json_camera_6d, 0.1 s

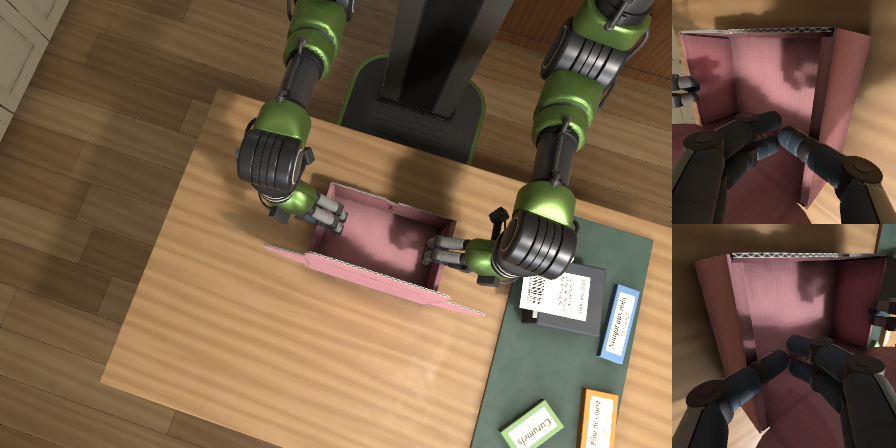R -9 -1 855, 59 40 70, 74 7 -66, 0, tips 0 -5 143, 12 11 146, -12 11 147. L 172 57 844, -63 1 78, 71 40 57, 0, tips 0 4 142, 12 -11 146, -12 -10 146. Base. Camera 933, 0 -19 -98
{"right": {"position": [-0.009, -0.001, 0.855], "rotation": [0.311, -0.915, 0.257, 0.745, 0.067, -0.664], "gripper": 0.000, "thumb": [0.000, -0.005, 0.143], "index": [0.012, 0.011, 0.146], "middle": [-0.012, 0.011, 0.147]}, "left": {"position": [0.172, 0.057, 0.844], "rotation": [0.309, -0.916, 0.255, 0.715, 0.401, 0.573], "gripper": 0.000, "thumb": [0.000, 0.004, 0.142], "index": [0.012, -0.011, 0.146], "middle": [-0.012, -0.010, 0.146]}, "base": [0.000, 0.000, 0.000]}

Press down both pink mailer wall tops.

{"right": {"position": [-0.008, 0.001, 0.869], "rotation": [0.306, -0.918, 0.253, 0.787, 0.094, -0.610], "gripper": 0.008, "thumb": [0.000, -0.015, 0.147], "index": [0.012, 0.011, 0.146], "middle": [-0.012, 0.011, 0.146]}, "left": {"position": [0.172, 0.059, 0.857], "rotation": [0.315, -0.917, 0.246, 0.763, 0.399, 0.509], "gripper": 0.009, "thumb": [0.000, 0.015, 0.146], "index": [0.012, -0.011, 0.146], "middle": [-0.012, -0.011, 0.146]}, "base": [0.000, 0.000, 0.000]}
